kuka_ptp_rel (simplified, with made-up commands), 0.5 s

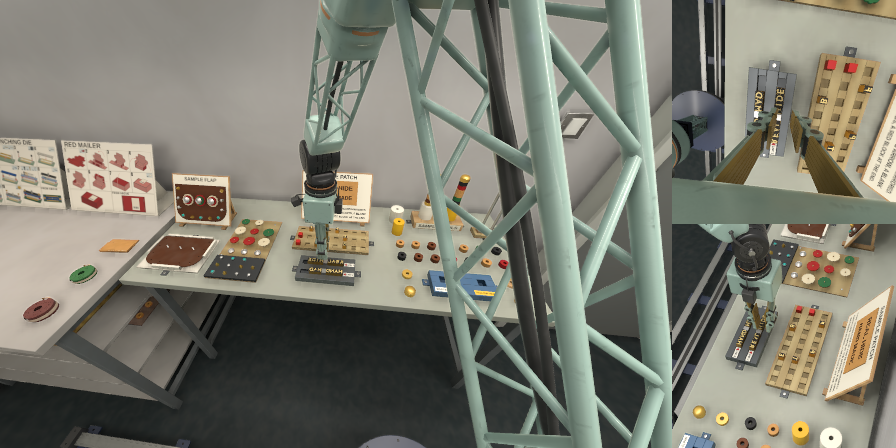R joints -29 31 116 1 33 -62, 609 323 75, -1 1 -100, 100 0 -1, 27. Torso joints 21. Camera 64 219 660, 76 8 -65, 11 -99 0

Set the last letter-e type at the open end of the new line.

PTP_REL {A1 6.02, A2 2.49, A3 -5.06, A4 -0.11, A5 2.57, A6 -5.92}
